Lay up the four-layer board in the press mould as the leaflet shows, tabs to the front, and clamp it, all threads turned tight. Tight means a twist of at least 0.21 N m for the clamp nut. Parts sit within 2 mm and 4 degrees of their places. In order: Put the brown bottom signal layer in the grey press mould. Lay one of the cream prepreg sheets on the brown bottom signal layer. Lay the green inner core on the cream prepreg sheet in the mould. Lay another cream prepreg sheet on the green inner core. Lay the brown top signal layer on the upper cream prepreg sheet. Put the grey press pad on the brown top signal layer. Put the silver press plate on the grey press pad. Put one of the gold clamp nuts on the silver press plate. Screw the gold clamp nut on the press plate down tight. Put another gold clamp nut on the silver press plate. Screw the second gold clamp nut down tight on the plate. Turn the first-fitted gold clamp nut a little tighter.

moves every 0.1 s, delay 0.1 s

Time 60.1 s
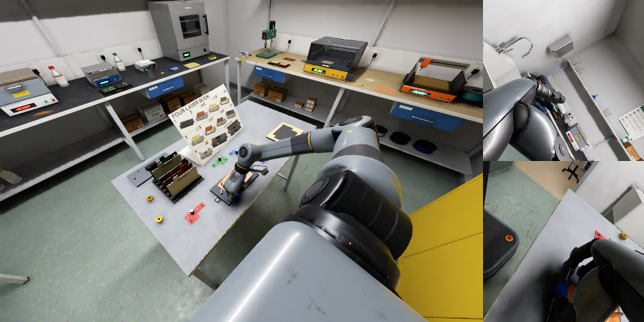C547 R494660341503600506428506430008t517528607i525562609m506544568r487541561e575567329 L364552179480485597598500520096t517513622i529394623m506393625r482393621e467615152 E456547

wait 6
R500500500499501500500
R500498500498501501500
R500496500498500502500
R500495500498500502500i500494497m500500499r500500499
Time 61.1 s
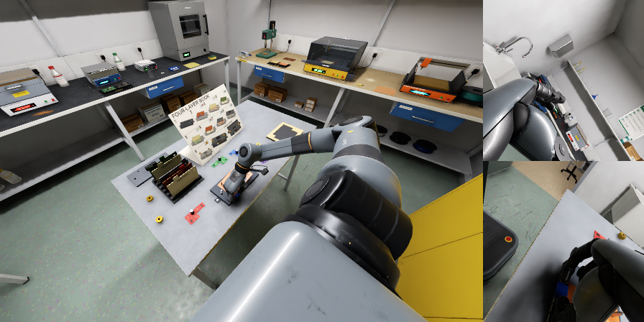C547 R494660341502600504428504431008t517528607i525562609m506544568r487541561e575566328 L364552179480485597598500520096t517513622i529394623m506393625r482393621e467615152 E456547

R500495500498500502500t500502500i499493497m500501498r500501498
R500496500498500501500t500503499i499492496m500500497
hold
R501499500t501504499m500500498r500501498
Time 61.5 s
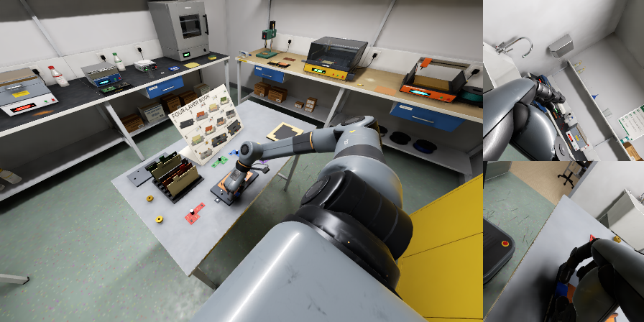C547 R494658341500600501428501431008t517528608i525561609m506544566r487542559e576566328 L364552179480485597598500520096t517513622i529394623m506393625r482393621e467615152 E456547

hold
hold
R501499500500500501500
Rm500500501r500499501
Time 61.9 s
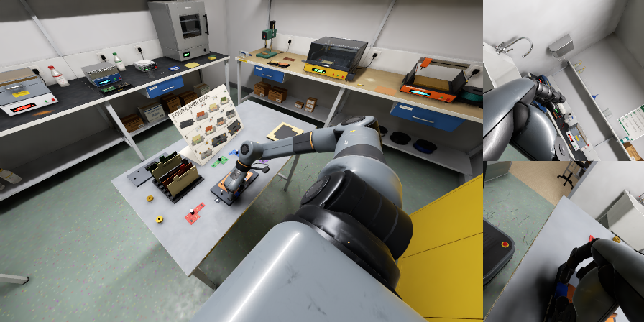C547 R494658341500600501428501431008t517528608i525561609m506544564r486543557e576566328 L364552179480485597598500520096t517513622i529394623m506393625r482393621e467615152 E456547

R501499500500500501500m500500502r500499502
R501498500500499501500
R501498500501499502500m500500502
Rt501503499r500500501
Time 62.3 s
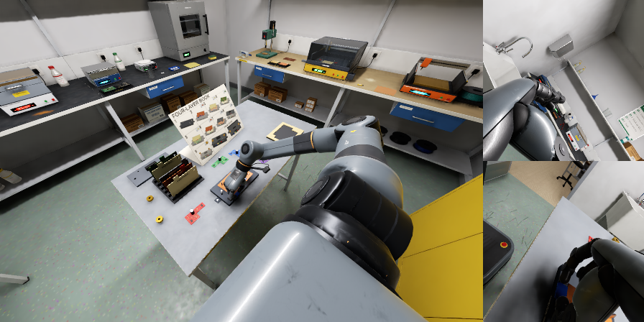C547 R494657341499600501428500430008t517528608i525561609m506544566r487542559e577566327 L364552179480485597598500520096t517513622i529394623m506393625r482393621e467615152 E456547

R502499501t500502499i499494497m500500502r500499502
R502498501500500501500
R502498501500500502500m500500502r500499502
R502498501
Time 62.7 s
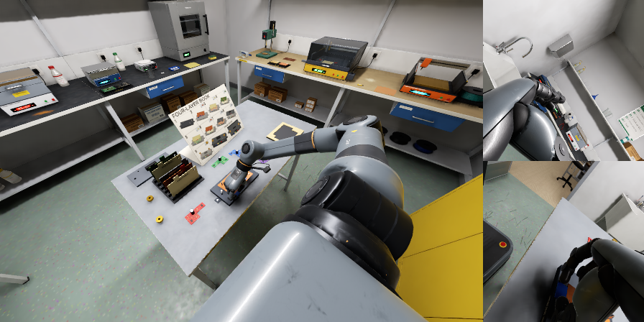C547 R494656341497600501429499430008t517528608i525561609m506544568r487541561e578565327 L364552179480485597598500520096t517513622i529394623m506393625r482393621e467615152 E456547

R502498501501500501500
R503498501501500501500
R502499500501500501500
hold
